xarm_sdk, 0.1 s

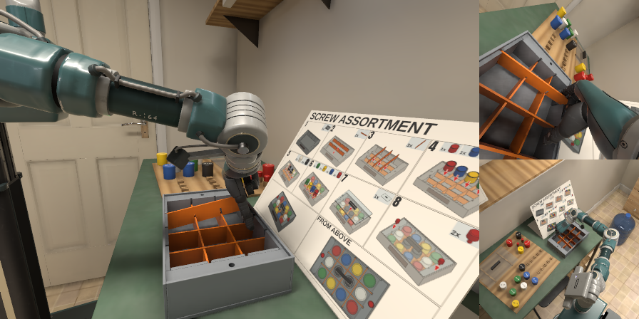R 483 -482 939, 25 -2 -97, 18 98 3, 65, tips 15 -8 124, 15 99 126, 6 43 73, -10 40 66, -21 39 60. Base. Camera 284 -881 1162, 42 88 -25, 91 -42 3
arm.set_servo_cartesian([482.9, -481.8, 939.2, 178.5, 14.5, 169.0])
arm.set_gripper_position(572)
arm.move_thumb(14.8, -8.5, 124.1)
arm.move_index(14.9, 99.1, 125.7)
arm.move_middle(6.3, 43.0, 73.4)
arm.move_ring(-9.8, 40.2, 66.0)
arm.move_little(-21.2, 39.1, 59.7)
base.move(0.0, 0.0, 0.0)

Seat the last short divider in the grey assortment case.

arm.set_servo_cartesian([483.1, -482.4, 925.5, 179.1, 14.1, 169.1])
arm.set_gripper_position(575)
arm.move_thumb(14.8, -8.6, 123.7)
arm.move_index(14.9, 101.8, 124.8)
arm.move_middle(6.2, 43.6, 73.5)
arm.move_ring(-9.9, 40.3, 65.6)
arm.move_little(-21.6, 39.6, 59.2)
